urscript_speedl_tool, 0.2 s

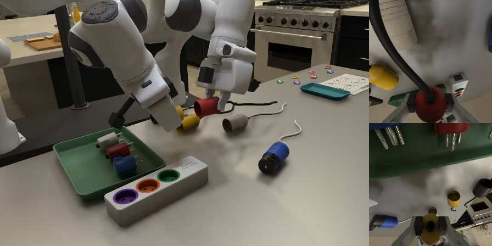R -66 300 706, 31 89 34, -42 -20 89, 23. L 56 297 763, -27 91 -32, 41 -19 -89, 41. Camera 400, -3 41 91, 100 6 0

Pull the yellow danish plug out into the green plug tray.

speedl(in_tool([0.060, 0.020, -0.022, 0.05, 0.02, -0.05]), a=5) # right
rq_move(255) # right
speedl(in_tool([0.026, 0.023, -0.004, 0.01, -0.02, -0.08]), a=5) # left
rq_move(158) # left
